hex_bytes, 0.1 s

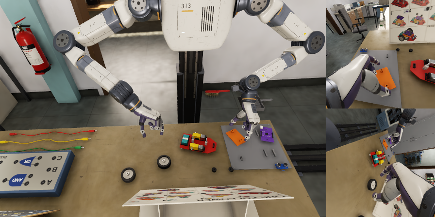R -87 664 533, 3 88 -48, 99 5 15, 39, tips 15 10 124, 15 84 126, 6 44 74, -10 40 66, -21 39 59. L 299 729 578, -43 88 -20, -42 0 91, 59, tips 15 4 125, 15 -98 125, 6 -44 74, -10 -40 66, -22 -39 60. Base. Camera 771, -5 70 72, 100 7 0

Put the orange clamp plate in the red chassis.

8008008008008008009848008008008008008008008008008008008008008008007F17F9833800800800624800800800800800800800800800800800800800800800800800800
